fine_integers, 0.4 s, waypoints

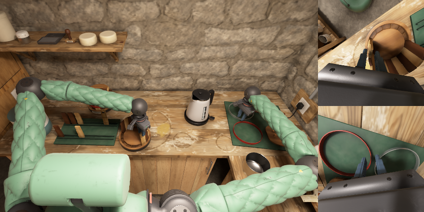R 681 -775 982, 0 0 -100, 95 31 0, 26. L 541 -109 1043, 0 0 -100, 75 67 0, 22. Base. Camera -91 -176 1873, 71 -4 -70, -5 -100 0
68115,-77511,98167,18403,25436,-41,2597,54140,-10855,104307,-12808,-28651,-25,2230,0,0,0

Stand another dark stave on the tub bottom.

68115,-77511,98367,18404,25434,-34,2597,57619,-2029,108307,-15309,-27422,-57,2230,3,-9,-12
